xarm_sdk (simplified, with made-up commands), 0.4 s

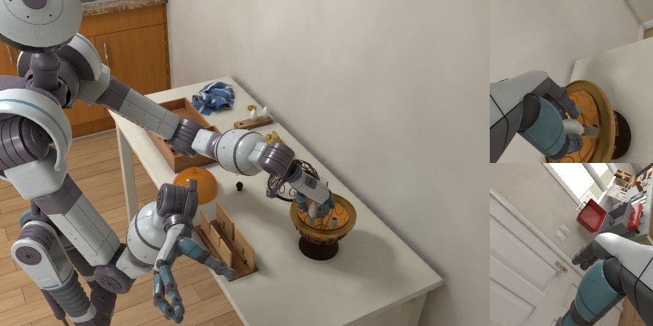R 490 -589 478, 69 -68 -25, -70 -72 0, 119, tips 21 -14 152, 30 130 154, 6 130 155. L 795 8 186, 9 34 -93, -97 25 0, 27, tips 21 -34 153, 33 -81 154, 9 -81 154. Base. Camera 558 -1369 1379, 1 80 -59, 100 1 2
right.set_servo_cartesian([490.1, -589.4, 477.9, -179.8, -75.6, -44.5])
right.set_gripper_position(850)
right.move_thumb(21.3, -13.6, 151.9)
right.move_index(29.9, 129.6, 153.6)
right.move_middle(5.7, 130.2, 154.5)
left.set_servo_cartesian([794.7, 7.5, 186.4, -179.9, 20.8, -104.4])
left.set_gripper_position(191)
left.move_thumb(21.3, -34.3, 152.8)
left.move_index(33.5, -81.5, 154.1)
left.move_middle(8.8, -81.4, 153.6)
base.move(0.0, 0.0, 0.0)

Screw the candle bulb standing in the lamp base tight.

right.set_servo_cartesian([489.8, -587.7, 478.7, -180.0, -75.7, -44.2])
left.set_servo_cartesian([794.0, 10.8, 184.0, -179.4, 21.5, -141.3])
left.set_gripper_position(58)
left.move_thumb(23.2, -51.5, 148.9)
left.move_index(32.5, -74.9, 153.1)
left.move_middle(8.9, -73.4, 151.2)
base.move(-0.1, 0.1, 0.0)
